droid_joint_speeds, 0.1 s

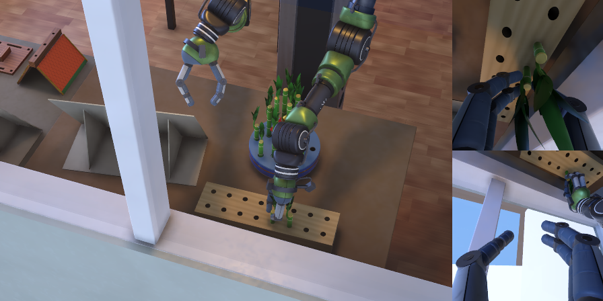R joints -20 20 115 -36 -86 -102, 658 -71 426, 59 28 -75, -52 85 -9, 41, tips 0 -29 146, 12 28 147, -12 28 147. L joints -8 26 61 -17 -49 -138, 699 143 118, 7 -16 -98, 92 40 0, 9, tips 0 14 145, 12 -16 147, -12 -10 146. Torso joints 732. Base. Camera 1700 464 1602, -59 -27 -76, -39 92 -2

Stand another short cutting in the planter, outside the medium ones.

[0.00, 0.00, 0.00, 0.00, 0.00, 0.00, 0.67, 0.000, 0.000, 0.000, 0.000, 0.000, 0.000, 0.000, 0.000, 0.000, 0.00, 0.00, 0.00, 0.00, 0.00, 0.00, 0.92, 0.000, 0.015, 0.000, 0.000, -0.015, 0.000, 0.000, -0.018, 0.006, 0.000, 0.000, 0.000, 0.00]
